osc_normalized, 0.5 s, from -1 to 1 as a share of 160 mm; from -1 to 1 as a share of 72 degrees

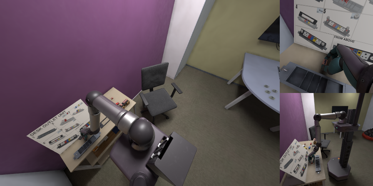R 527 292 802, -3 53 -85, 100 5 0, 10, tips 16 28 124, 15 62 125, 7 44 67, -10 40 59, -21 40 54. Base. Camera -9 98 1776, 39 -46 -80, -77 -64 0

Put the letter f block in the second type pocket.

[-0.006, -0.101, 0.434, 0.000, 0.000, 0.000, 1.00, 0.000, 0.000, 0.000, 0.000, 0.000, 0.000, 0.001, 0.007, -0.025, -0.005, 0.011, -0.014, -0.003, 0.008, -0.015, 0.000, 0.000, 0.000]
